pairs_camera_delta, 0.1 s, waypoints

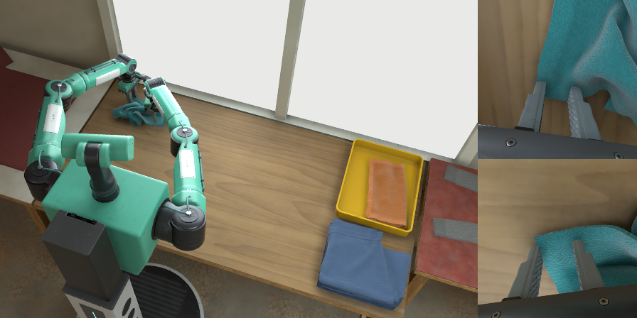R -348 -174 2291, -3 60 80, -100 -7 1, 34. L -487 -282 2361, -4 60 80, -46 70 -54, 25. Base. Camera 1780, 3 -59 -81

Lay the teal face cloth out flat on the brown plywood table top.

R: position x=-1 y=+3 z=+4 rotation rx=+0.3 ry=+0.1 rz=+0.0 | L: position x=+0 y=+4 z=+4 rotation rx=+0.3 ry=+0.0 rz=+0.0 | base forward=+0 left=+1 turn_left=+0.0
